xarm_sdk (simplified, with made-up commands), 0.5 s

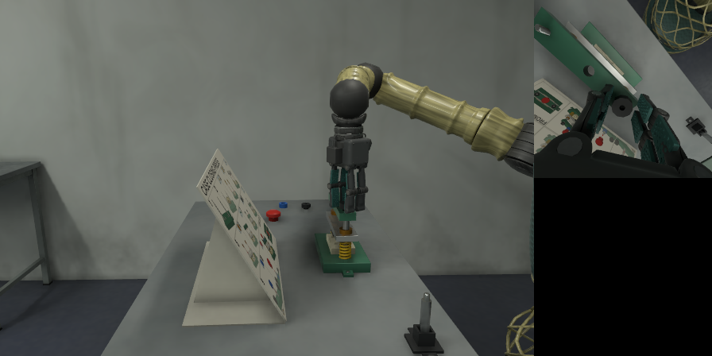R 631 -117 166, 0 0 -100, -34 94 0, 42. Camera 946 785 439, -14 -96 -22, -99 15 -2
arm.set_servo_cartesian([631.2, -116.9, 165.5, 179.9, 0.0, -159.9])
arm.set_gripper_position(317)

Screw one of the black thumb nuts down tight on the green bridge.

arm.set_servo_cartesian([631.2, -117.4, 165.3, 179.8, 0.0, -159.9])
arm.set_gripper_position(82)
